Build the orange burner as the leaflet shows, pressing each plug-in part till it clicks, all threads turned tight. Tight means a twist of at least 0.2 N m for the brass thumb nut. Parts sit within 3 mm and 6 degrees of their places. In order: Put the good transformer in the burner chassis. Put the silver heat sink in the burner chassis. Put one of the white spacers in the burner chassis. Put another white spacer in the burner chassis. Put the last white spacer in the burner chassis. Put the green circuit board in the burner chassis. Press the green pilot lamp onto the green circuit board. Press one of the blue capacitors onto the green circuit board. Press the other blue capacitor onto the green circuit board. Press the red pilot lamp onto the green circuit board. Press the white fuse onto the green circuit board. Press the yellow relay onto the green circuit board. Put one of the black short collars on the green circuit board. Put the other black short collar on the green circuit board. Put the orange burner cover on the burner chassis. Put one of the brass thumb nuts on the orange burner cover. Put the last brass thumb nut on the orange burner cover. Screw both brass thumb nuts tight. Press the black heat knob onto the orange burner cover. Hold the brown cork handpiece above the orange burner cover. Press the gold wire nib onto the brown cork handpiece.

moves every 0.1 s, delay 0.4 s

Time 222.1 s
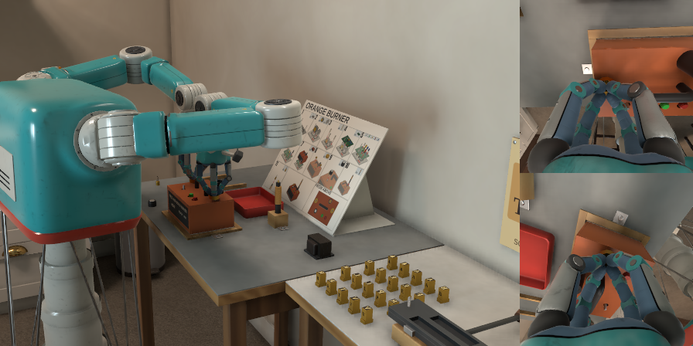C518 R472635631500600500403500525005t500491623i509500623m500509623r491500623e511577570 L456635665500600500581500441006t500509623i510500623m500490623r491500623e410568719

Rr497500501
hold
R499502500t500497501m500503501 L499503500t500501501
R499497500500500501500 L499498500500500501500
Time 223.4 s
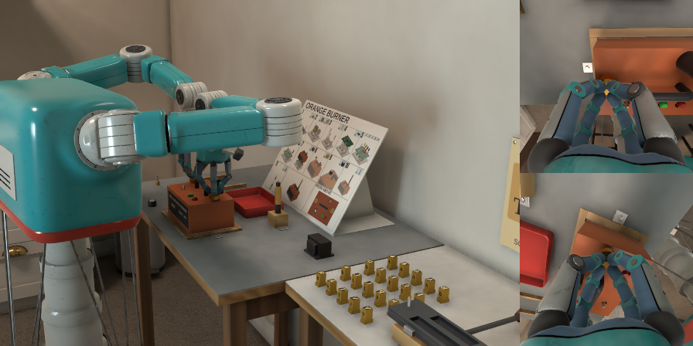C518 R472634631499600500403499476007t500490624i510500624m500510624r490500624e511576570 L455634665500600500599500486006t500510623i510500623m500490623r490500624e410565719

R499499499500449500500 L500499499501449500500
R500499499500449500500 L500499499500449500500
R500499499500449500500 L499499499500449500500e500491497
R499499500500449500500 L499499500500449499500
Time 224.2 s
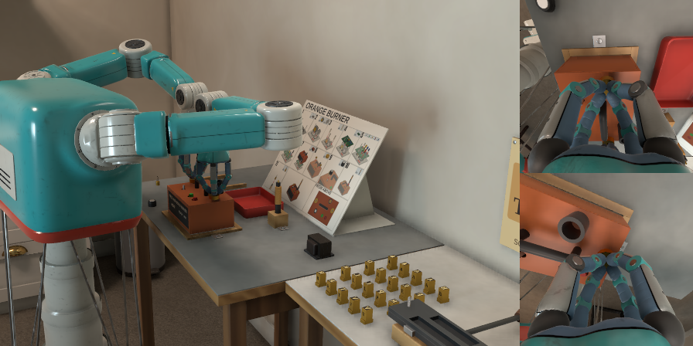C518 R472634631500600500532500405007t500490623i510500624m500510624r490500623e511578570 L455634665500600500507500600007t500510623i510500623m500490623r490500623e410560717

R499506499500536500500 L499508499500536501500
R499506499500549501500i501500500 L499508499500549501500i500500501m500500501
R499506499500552501500 L499508500500552501500
R499506499499552501500 L499508500500553501500t500499501r498500501
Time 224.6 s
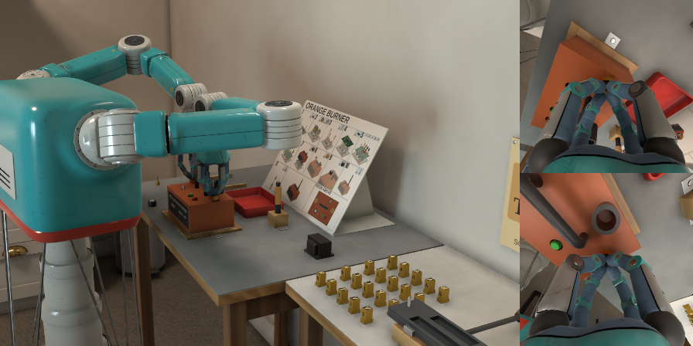C518 R472635631500600500558500418006t500490623i509500623m500510623r490500623e511578570 L456635665501600500477500597006t500510623i510500623m500490623r491500623e410560717

R499506500500552501500 L499508500500553501500
R499506500500552501500t500500501r499500501e501502499 L499508500500552501500
R499506500500552501500 L499508500500552501500
R499506500500553501500 L499508500500553501500
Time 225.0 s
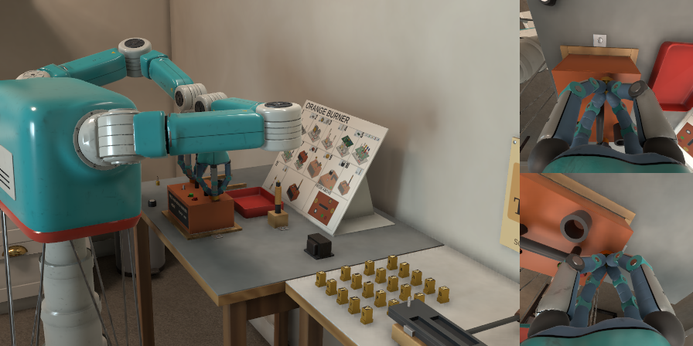C518 R472635631501600500491500400006t500490623i509500623m500510623r491500623e511578571 L456635665501600500545500589006t500510623i510500623m500490623r491500623e410563718

R499506499500553501500 L499508500500553501500e501507501
R499506499500552501500 L498508500500553501500e501507501
R499506500499552501500 L498508500500552501500r498500501e501508501
R499506500499553501500 L499508500500552501500e501509501
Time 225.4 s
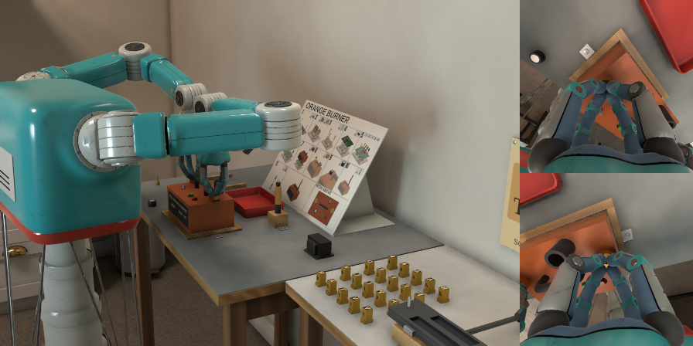C518 R472635631500600500418500442005t500491623i510500623m500509623r491500623e511578570 L456635665500600500597499523006t500509623i509500623m500490623r491500623e410565718

R499506500500552501500i500500501m500501501r498500501 L499508500500552501500t500501500
R499502500500537501500 L499504500500537501500
R499497500 L499498500500516501500
R499496500500489501500 L499496500500489501500
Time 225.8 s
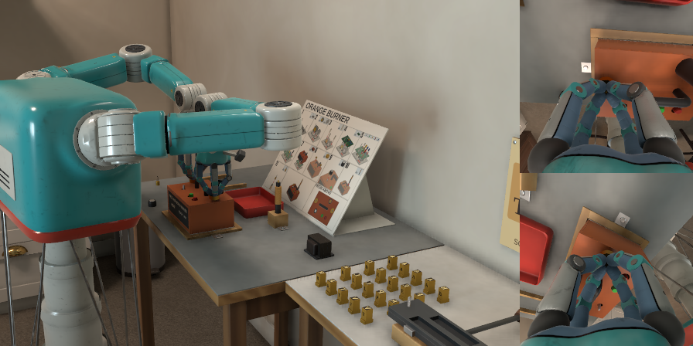C518 R472635631501600500401501516005t500491623i510500623m500509623r491500623e511578570 L456635665501600500586500448006t500509623i509500623m500490623r491500623e410566719

R499496500500465500500 L499496500500465500500
R499498499500453500500r501500500 L499498500500453500500r501500500
R499499500500450500500t500500499i500500499 L499499500500450500500
R500499500500449500500m500500499 L500499499500449500500
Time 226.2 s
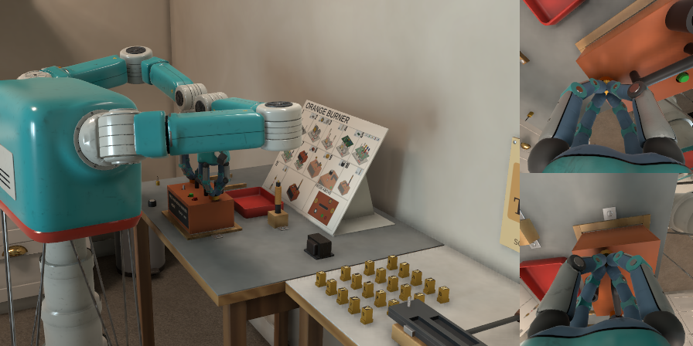C518 R472635631500600499410500544006t500490624i510500624m500510624r490500624e511578570 L456634665500600500567500426006t500510623i510500623m500490623r490500624e410567719

R499498499500449500500 L499499499500449500500e500493498
R499498499500449500500 L499499499500449500500
R499499500500449500500 L499498500501449500500
R499499500500449500500 L499499500501449500500
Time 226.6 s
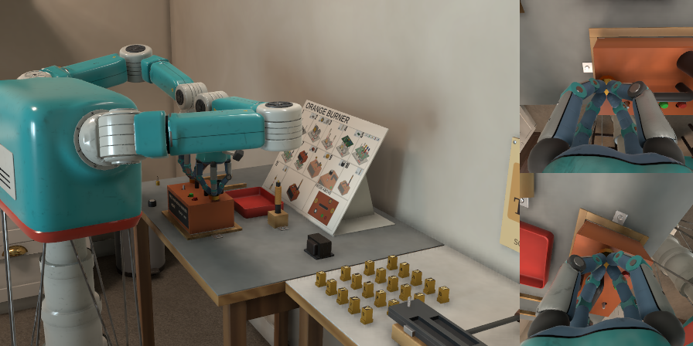C518 R472634631499600499403499476006t500490623i510500623m500510624r490500624e511578570 L455634665500600500599500486007t500510623i510500624m500490624r490500624e410565719

R500499499501449500500 L499499499500449500500
R500499499501449500500 L499499499500449500500
R499499499500449500500e500497500 L500499500500449500500
R499499500500449499500 L500499500500449499500
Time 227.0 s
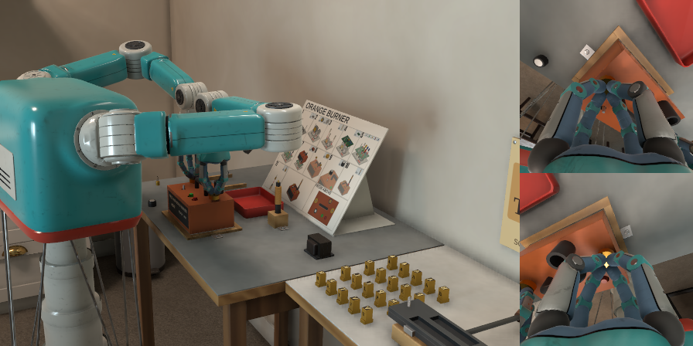C518 R472634631499600499456499410006t500490623i510500623m500510623r490500624e511579571 L455634665499600500574500567007t500510623i510500624m500490624r490500624e410562718

R499499500500449500500 L499499500500450500500e500490496
R499499499500464500500 L499499499500464500500
R499499499500485500500
L499499499500497500500
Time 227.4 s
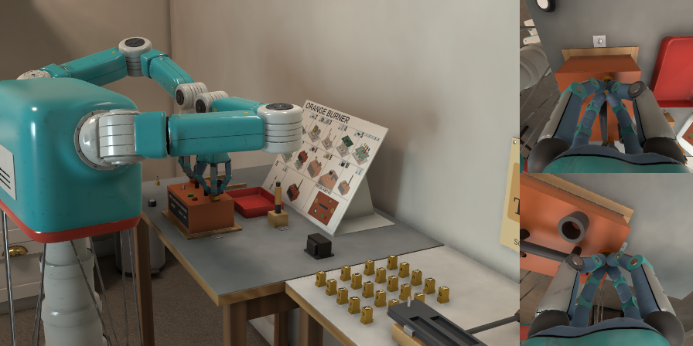C518 R472634631500600500531500405006t500490623i510500623m500510623r490500624e511578570 L455634665500600500507500600007t500510623i510500624m500490624r490500624e410560717

hold
R500499500
R500502500 L499503500
R499508500 L499508500500501500500
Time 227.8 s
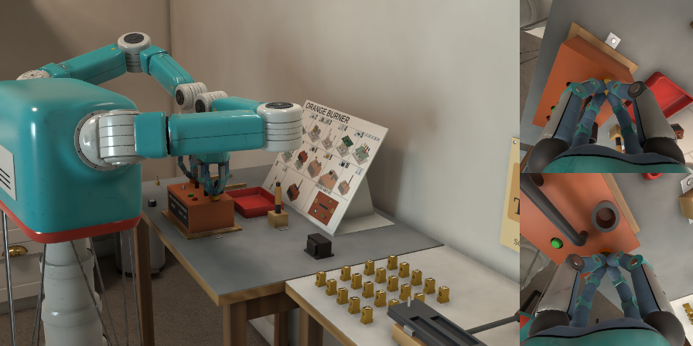C518 R472634631500600499560500420006t500490623i510500623m500510623r490500624e511578570 L455634665500600500475500597007t500510623i510500624m500490624r490500624e410558716

R499507499500515500500 L499508500500515500500
R500506500500536500500r499500500 L499508500500536501500
R500506500500548500500t500500501m500500501 L499508500500548501500
R500506500500552500500r498500501 L499508500500552501500t500499500
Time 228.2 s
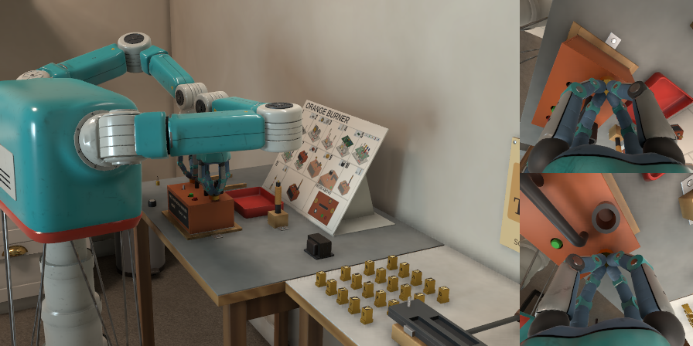C518 R472635631500600499560500420006t500490623i510500623m500510623r491500623e511579570 L455635665500600500475500597006t500510623i510500623m500490623r490500623e410558716

R500506500500552501500t500502500i497500499m500497499r503500499 L499508500500552501500r499500500
R500506499500552501500t500507496i488500494m500488494r511500494 L499508500500552501500
R500506499499552501500t500511493i483500490m500483490r516500490 L499508500500552500500
R501505498499552501500t500508495i488500493m500488493r512500493e500501500 L499508500500552500500
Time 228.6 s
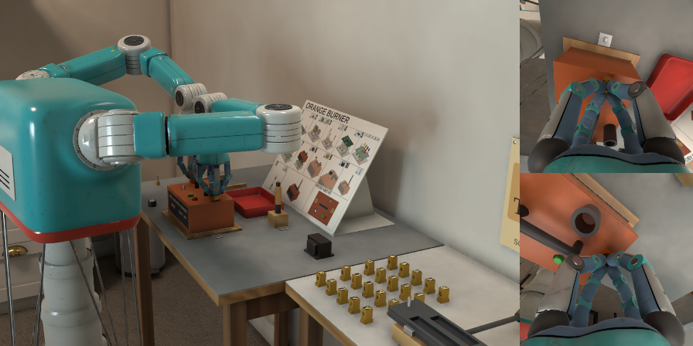C518 R472635631500600500511500401006t500491623i510500623m500510623r491500622e511580571 L455635665500600500528500596006t500510623i510500623m500491623r491500623e410561717

R501504498499552500500t500506497i491500495m500491495r509500495 L499508499500552501500
R501504498499552500500t500506497i490500494m500490494r511500494 L499508499500552501500e502508500
R500504498499552500500t500507496i489500493m500489493r512500493 L499508499500552501500e501506501
R500504498500552501500i489500494m500489494r511500494 L499508499500552501500
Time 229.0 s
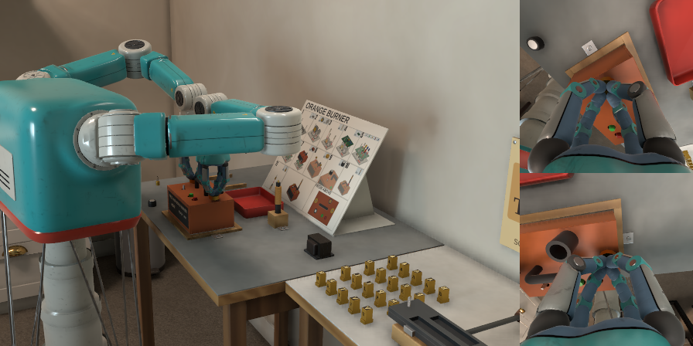C518 R471636632500600500438500422000t500493621i506500621m500507621r494500621e511580570 L455635665501600500587499549006t500510623i510500623m500491623r490500623e410564718

R500504498500552501500t500507497i490500494 L499508499500552501500
R500504498499551501500 L499507499500551501500
R499500498499536501500t500506497m500490494 L499504499500537501500
R499496498t500505497i492500495m500491495r509500495 L498498500
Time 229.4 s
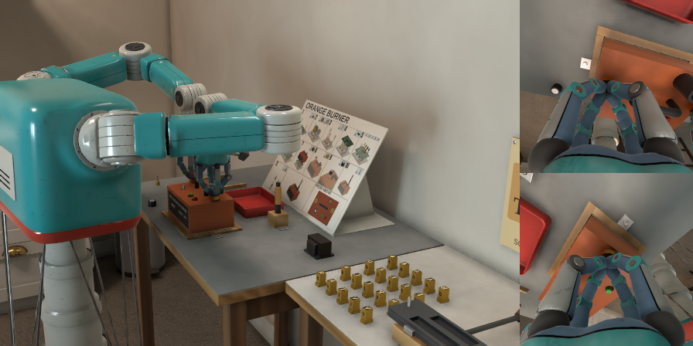C518 R472636632500600500401500487000t500493621i506500621m500507621r494500621e511580570 L456635665501600500597500475006t500510623i510500623m500490623r490500623e410565718

R499494498500489500500t500497502i503500502m500503502r497500502 L498496500500489501500
R499495499500465500500 L499496499500465500500
R499498499499453500500t500498501 L500498499500452500500
R500499499500450500500 L500499499500449500500
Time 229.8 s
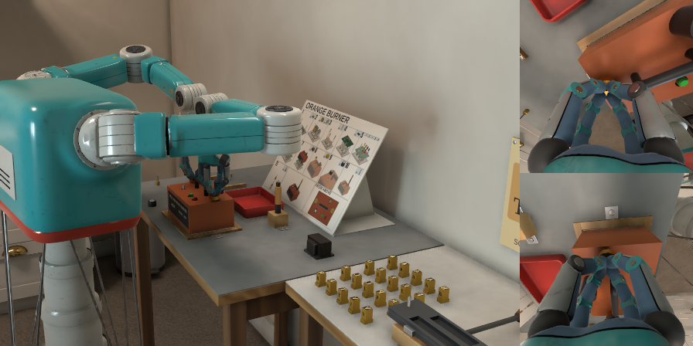C518 R472635631499600500411500546000t500493622i507500621m500507621r494500622e511580570 L455635665500600500565501424006t500509623i510500623m500490623r490500623e410566719

R500499500500449500500 L499499500500449499500e500491497
R499499500500449499500 L499499500500449499500
R498498500500449500500 L499498500500449500500t500501500
R499498500500449500500 L499498500500449500500
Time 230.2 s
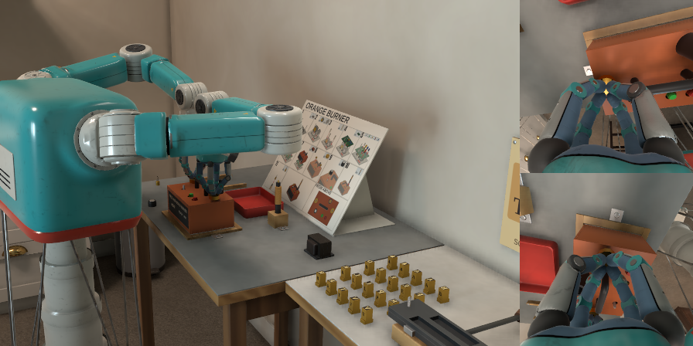C518 R472634631499600499401499485006t500491623i509500623m500510623r491500623e511580570 L456634665499600500597501477006t500509623i510500624m500490624r490500623e410565718

R500499499500449500500 L500499499500449500500
R499499499500449500500e501498498 L499500499500449500500
R499499499500449500500 L499499499500449500500
R499499500500449500500 L499498500500449500500
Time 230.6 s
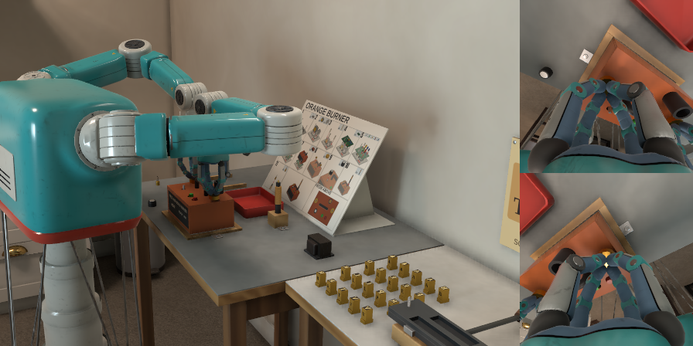C518 R472634631499600499432499426006t500490623i509500623m500510623r491500623e511580571 L455634665500600500590500543006t500510623i510500624m500490624r490500623e410561718

R500499500500449500500 L500499500500449500500
R500499500500450500500 L500499500500450500500
R499503499500464500500 L499503499500465500500
R499508499 L499509499500486500500
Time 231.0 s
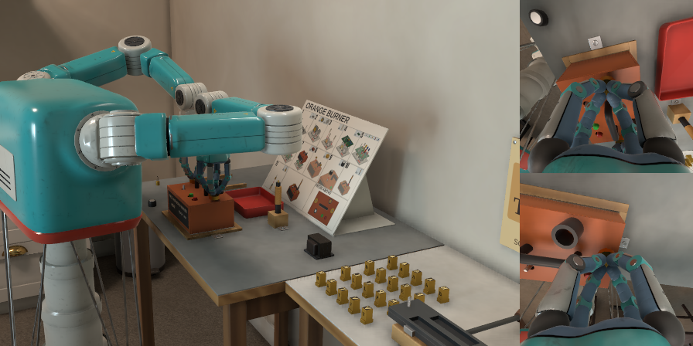C518 R472634631500600499513499401006t500490623i509500623m500510623r491500623e511580571 L455634665500600500525500597007t500510623i510500624m500490624r490500623e410559717

R499507500500512500500 L499508499500512500500
R500506500500536500500r499500500 L499508500500536501500t500499500
R500506500500548501500 L499508500500549501500
R500506500500552501500e500503499 L499508500500552501500
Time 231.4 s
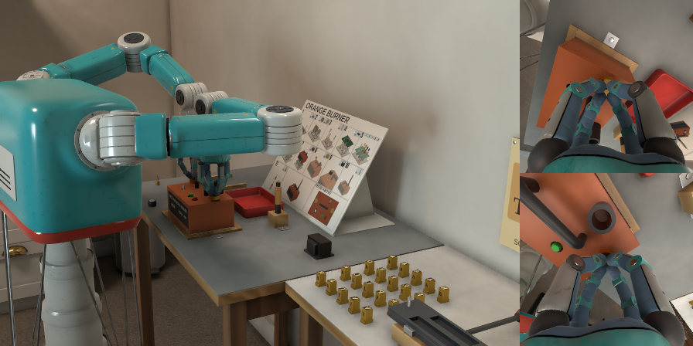C518 R472635631500600499559500420005t500491623i509500623m500509623r491500623e511581571 L455635665500600500476500597006t500510623i509500623m500490623r490500623e410558716

R500506500500553500500e500502500 L499508500500552501500r501500500
R500506500500553500500t500499501e500504500 L499508500500552501500
R500506500500552501500i501500501r498500501e500505500 L499508500500553501500
R500506500500552501500 L499508500500553501500i501500500
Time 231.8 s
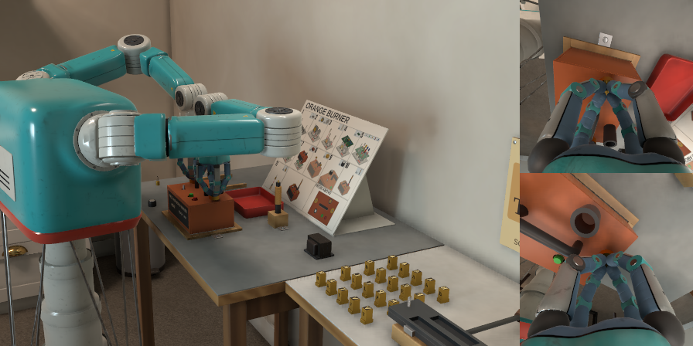C518 R472635631500600500511500401005t500491623i509500623m500510623r491500623e511581570 L455635665500600500528500596006t500510623i509500623m500491623r490500623e410560717

R500506500500553500500 L499508500499553501500m500499500e501507501
R500506500500552500500 L499508500499552501500e501507501
R500506500500552501500 L499508500500552501500t500499500
R500506500500552501500 L499507500500553501500i501500501m500499501r500500501
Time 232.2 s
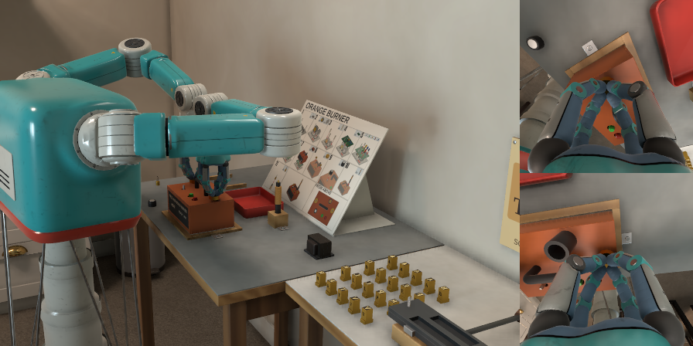C518 R472635631500600500431500428005t500491623i509500623m500510623r491500623e511581570 L455635665500600501591499541006t500510623i509500623m500491623r490500623e410563718

R500506500500553501500t500498501 L499507500500553501500
R500506500500552501500r498500501 L499507500500552501500
R500506500500537501500m500501501 L499507500500537501500
R500506500499517500500 L499507500500516501500
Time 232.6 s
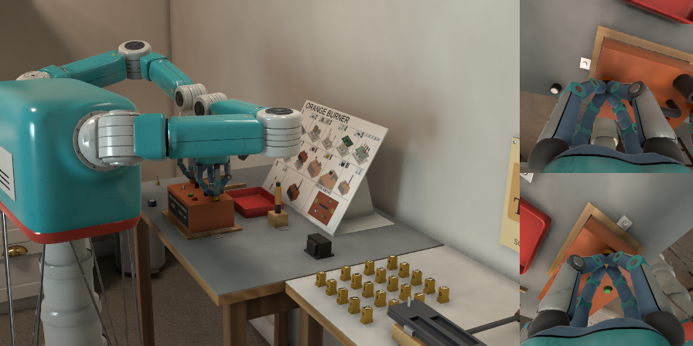C518 R472635631500600500400500496005t500491623i509500623m500510623r491500623e511582570 L456635665500600500594500466005t500509623i510500623m500490623r491500623e410564718

Ri502500501 Lt500501501r499500501
hold
Rt500498501
R500502500 L499503500
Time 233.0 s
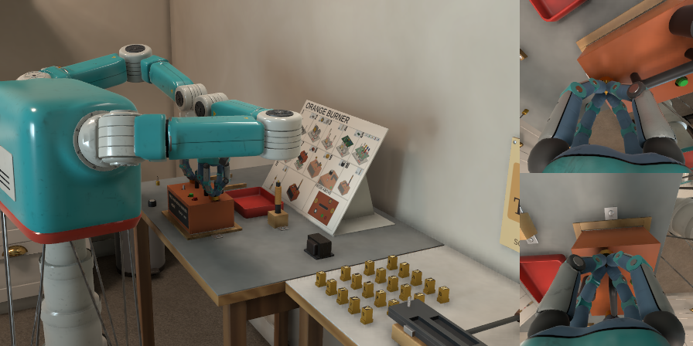C518 R472635631500600500411500546005t500491623i509500623m500509623r491500623e511582570 L456635665500600500565500424005t500509623i510500623m500490623r491500623e410566719

R500497500500500501500 L499498500
R500496500500485500500 L499496500500486500500r498500501
R499496499500465500500t500499500i501500500 L499496500500465500500t500501500r499500500
R498497499500453500500t500501500i499500500r501500500 L499498499500453500500e500492498
R500499499500450500500t500501499m500500499 L499499499501450500500i499500500m500501500
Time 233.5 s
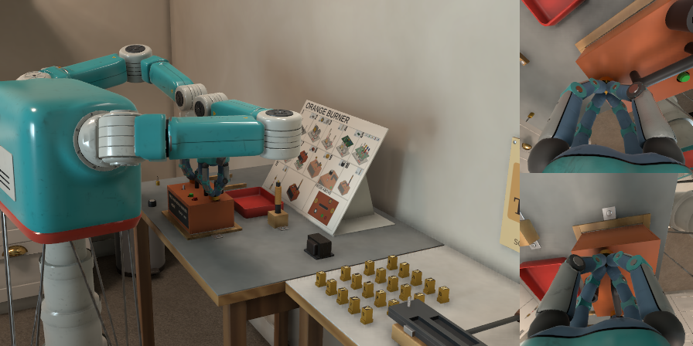C518 R472635631500600499411500547005t500490623i510500623m500509623r490500623e511582571 L456635665500600500565500424005t500509623i510500623m500490623r491500623e410566719

R500500499500449500500 L499499499501449500500
R499499499500449500500 L499499500500449500500
R499498500500449500500 L500499500500449499500r501500500
R499499500500449500500 L500499500500449499500
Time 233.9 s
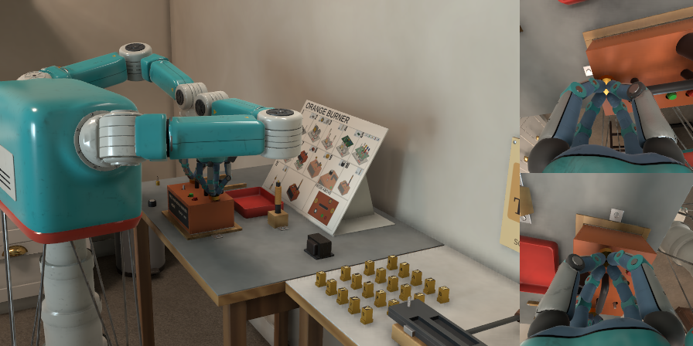C518 R472634631500600499401500485007t500490624i510500624m500510624r490500624e511582570 L455634665500600500597500476007t500510624i510500624m500490624r490500624e410563718

R499499500500449500500 L499499499500449500500
R499499499500449500500e500497500 L499499499500449500500
R499499499500449500500 L499499499500449500500
R500499499500449500500 L499499500500449500500e500490496
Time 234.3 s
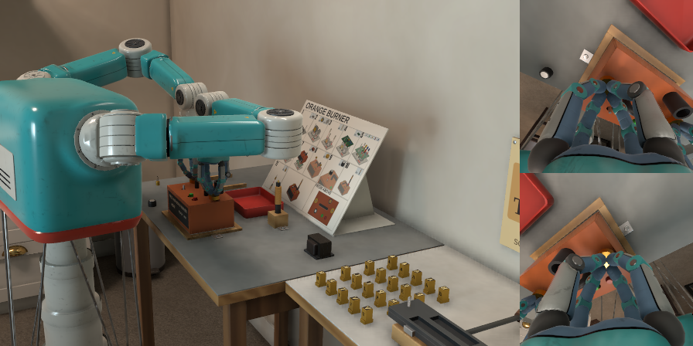C518 R472634631499600499440499420006t500490623i510500624m500510623r490500624e511582570 L456634665500600500586500551006t500510624i509500624m500491624r490500624e410561717

R500499500500449500500 L499499500500449500500
R499499500500450500500 L499499499500450500500
R499503499500464500500 L499503499500465500500
R499508499 L500508500500486500500
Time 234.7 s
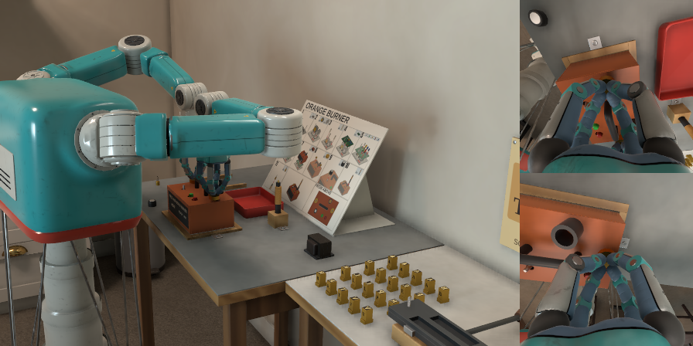C518 R472634631500600499503499400006t500490623i510500624m500510623r490500624e511581570 L455634665500600500535500594006t500510624i509500624m500491624r491500624e410558716

R500507500501512500500 L500508500500512500500
R500507500500536500500 L500508500500536500500i501500500m500499500r499500500
R500506500500549501500 L500508500500548501500t500499500
R500506500500552501500 L500508500500552501500
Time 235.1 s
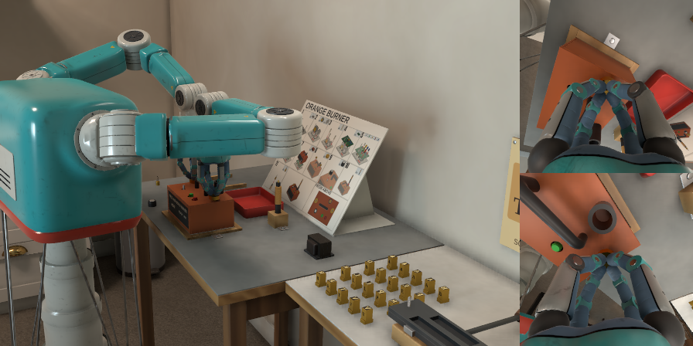C518 R472635631500600499559500420006t500490623i510500623m500510623r490500623e511582570 L455635665500600500476500597006t500510623i509500623m500491623r491500623e410556715

R500506499500552501500 L500508499500553501500
R500506499499552501500 L500508499499552501500
R500506500499553501500e500502501 L500508499499552501500
R500506500500553500500 L499508499500553501500
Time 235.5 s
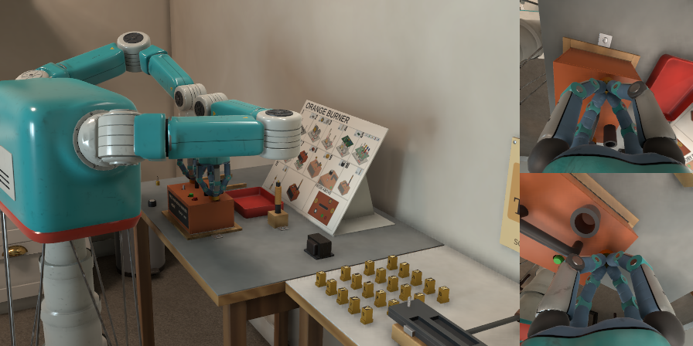C518 R472635631500600500511500401006t500490623i510500623m500510623r491500623e511583570 L455635665500600501527499596006t500510623i509500623m500491623r491500623e410559716

R500506499500552500500 L499508499500553501500e501509502
R500506499500552501500r498500501 L499508499499553501500e501507501
R500506500500552501500m500500501 L499508499499552501500
R500506500500552501500 L498508499500552501500r498500501
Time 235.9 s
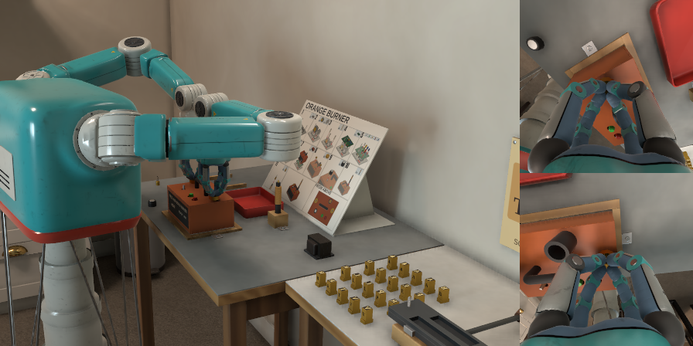C518 R472635631500600500431500428006t500490623i510500623m500510623r491500623e511583570 L456635665501600501591499541006t500510623i509500623m500490623r491500623e410562717

R499506500500553501500 L498508499500553502500
R499506500500552500500m500500501 L498507499500552502500
R500502500500537500500t500500501i501500501r498500501 L498503499500537501500
R500497500 L498498500500516501500i502500501
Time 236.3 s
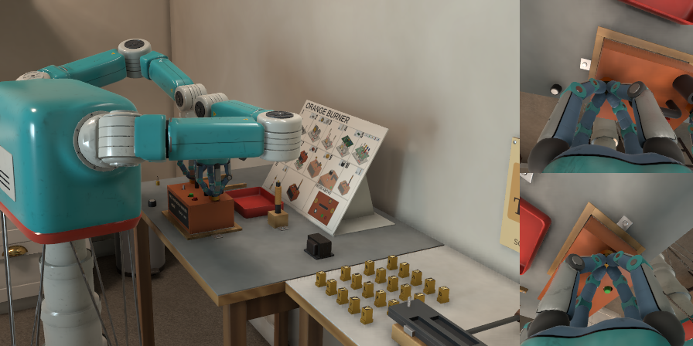C518 R472635631500600500401500486006t500490623i509500623m500510623r491500623e511584570 L456635665501600500597499475006t500509623i509500623m500490623r491500623e410563718

R500495500500490500500r498500501 L498496500500490501500t500501500
R499496500500466500500r499500500 L499496500500466500500i501500500r499500500
R499498499500453500500r501500500 L499498499500453500500i499500500r501500500
R499499499500449500500t500500499m500500499 L499499499500449500500
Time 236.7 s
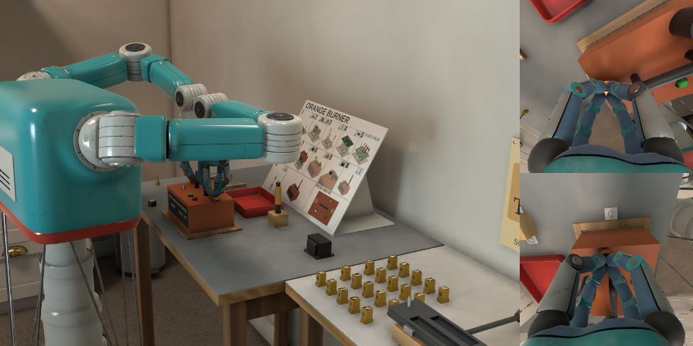C518 R472635631500600500411500545006t500490623i509500623m500509623r490500623e511584570 L456635665500600500566500425005t500509623i510500623m500490623r491500623e410565718

R499499500500449500500 L499499499500449500500e500490497
R499499500500449500500 L499499500500449500500
R499499499500449499500 L499499500500449500500
R499499499500449499500 L499499500500449500500
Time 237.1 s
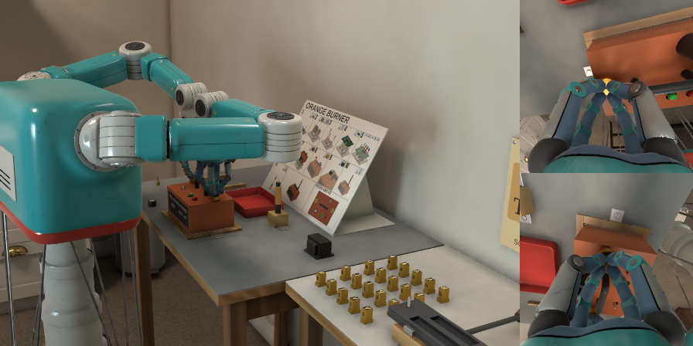C518 R472634631500600500400500495006t500490624i510500624m500510624r489500624e511584570 L455634665500600500595500467007t500510623i510500623m500490623r490500623e410563718

R499499500500449500500 L500499499501449500500
R499499500500449500500 L500499499501449500500
R500499499500449500500 L499499499500449500500
R500499499500449500500 L499499500500449500500
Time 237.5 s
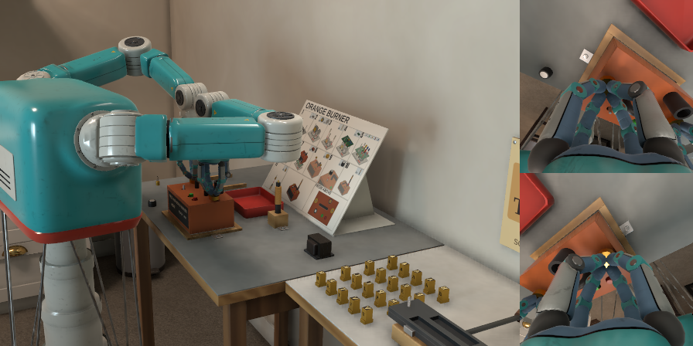C518 R472634631500600500432500426006t500490623i510500624m500510623r490500624e511583570 L455634665500600500590501543007t500510623i510500624m500490623r490500624e410559717

R499499500500449500500 L499499500500449500500
R499499500500450500500e499496502 L499499499500450500500
R499499499500464500500 L499498499500464500500
R499498499500485500500 L499498500500485500500
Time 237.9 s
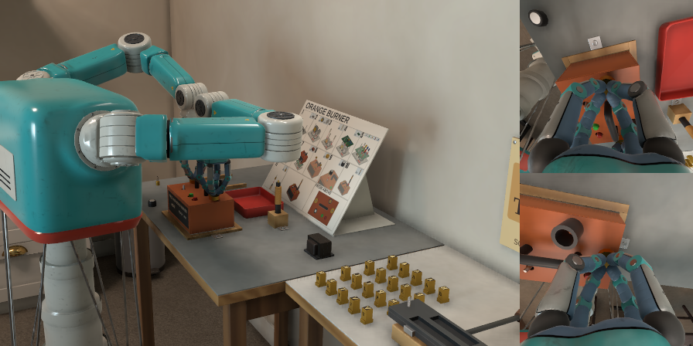C518 R472634631500600500513500401006t500490623i510500624m500510623r490500624e511583570 L455634665499600500525500597007t500510623i510500624m500490623r490500624e410557716

R500499499
R500499500
hold
R499503500 L500503499
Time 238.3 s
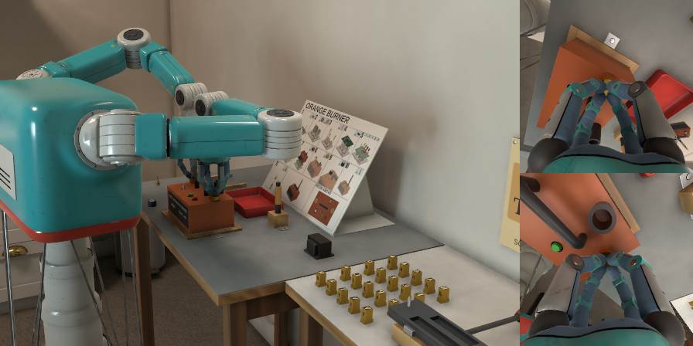C518 R472634631500600499560500420006t500490623i510500624m500510623r490500624e511582570 L455634665499600500475500597007t500510623i510500624m500490623r490500624e410554715

R499508500 L500509499
R499507499500515500500 L499508499500515500500
R500507499500536500500 L499508499500536500500
R500506499500548501500i499500500r499500500 L499508500500548501500
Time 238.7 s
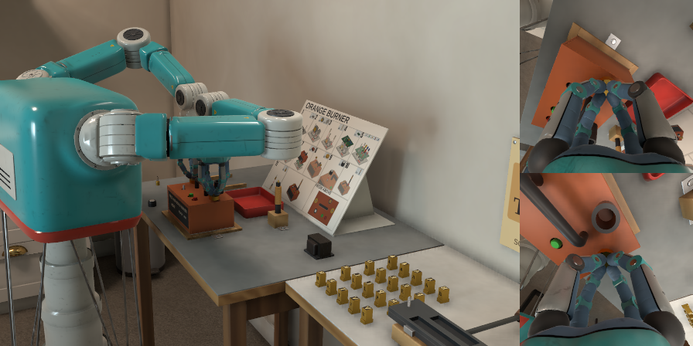C518 R472635631500600499560500420006t500490623i510500624m500510623r490500624e511583570 L455635665499600500475500597007t500510623i510500624m500490623r490500623e410555715

R500506499500552501500 L499508500500552501500t500499500r499500500
R500506499499552501500 L499508500500553501500
R499506500499552501500 L499508499500552500500
R499506500500552500500m500500501 L499508499500552501500i501500500e502507500
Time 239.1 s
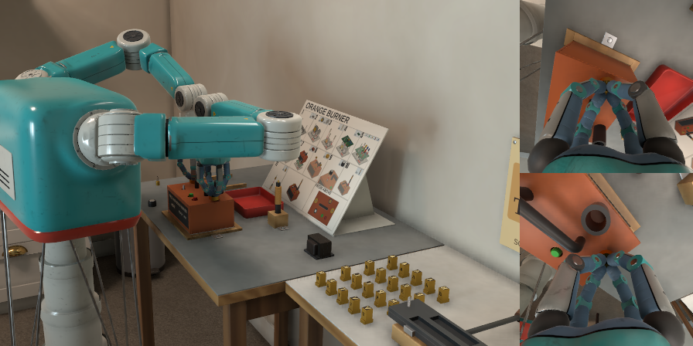C518 R472635631500600500529500404006t500490623i510500623m500510623r491500623e511584570 L455635665500600500509500600006t500510623i509500623m500490623r491500623e410557716

R499506500500551500500t500500501 L499508499500552501500e502507500
R499506500500551501500r499500501 L499508499500552501500
R499506500500552501500 L499508499499552501500r499500501
R499506500500552501500m500501501 L499507499499552501500
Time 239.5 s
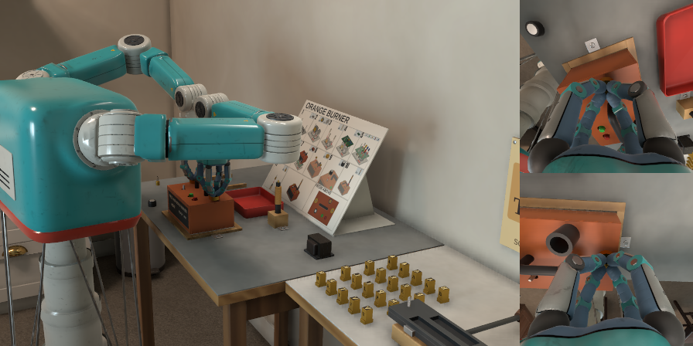C518 R472635631501600500445500416006t500490623i510500623m500510623r491500623e511585570 L455635665500600501582499557006t500510623i509500623m500490623r491500623e410559716

R499506500500552501500 L499507499500552501500m500500501
R500506500500552501500r499500501e500504499 L499507500500552501500t500500501
R500506500500551501500e500504499 L499507500500552501500i500500501r498500501
R500502500500537500500e500502500 L498503500500537501500
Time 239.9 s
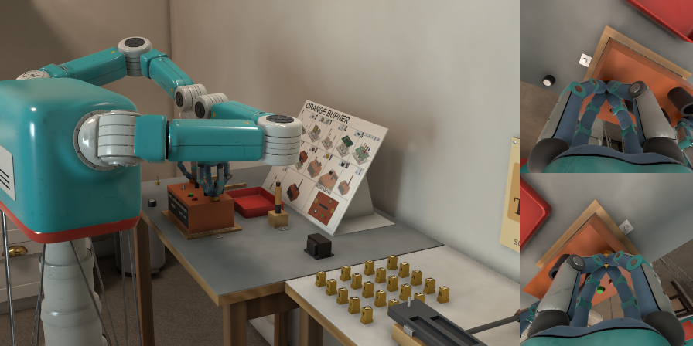C518 R472635631501600500405500468005t500491623i510500623m500509623r491500623e511586570 L456635665501600500600499494006t500510623i510500623m500490623r491500623e410562718

R500497500 L498498500
R499495500500489500500t500499500 L499496500500489501500
R499496500500465500500 L499496499500465500500r500500501
R499498499500452500500 L499497499500453500500r501500500
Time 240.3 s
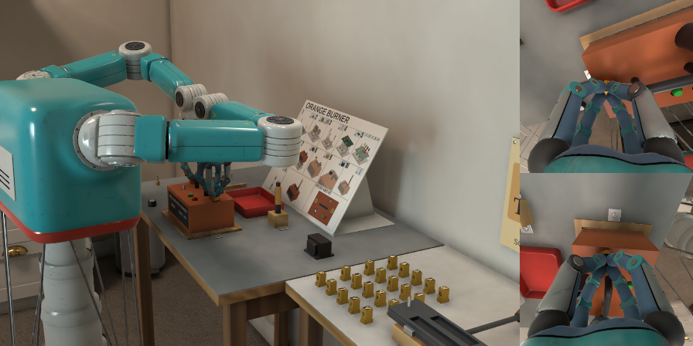C518 R472635631500600500409500540005t500491623i510500623m500509623r491500623e511586570 L456635665501600500569500428005t500509623i510500623m500490623r491500623e410564718

R499499499500449500500 L499499500500450500500t500500499e500491497
R499499500500449500500r500500499 L500499500500449500500
R499498500500449500500m500500499 L499498499501449500500
R499498499500449500500 L499499499501449500500
